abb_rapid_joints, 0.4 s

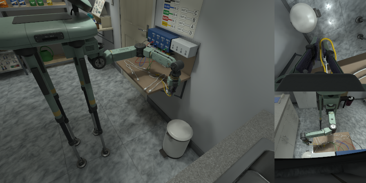R joints -2 92 90 85 -92 -91 32, 668 -371 789, 0 1 -100, -91 42 0, 11. Torso joints 600. Base. Camera -9 -960 1495, 41 66 -63, 86 -51 2
MoveAbsJ [-2.3,92.1,89.9,85.0,-92.1,-90.7,32.0], vmax, fine, tool0;
g_MoveTo 11.0;
Set_torso [599.8];
Set_base [0.0,0.0,0.0];

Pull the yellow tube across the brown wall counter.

g_MoveTo 0.0;
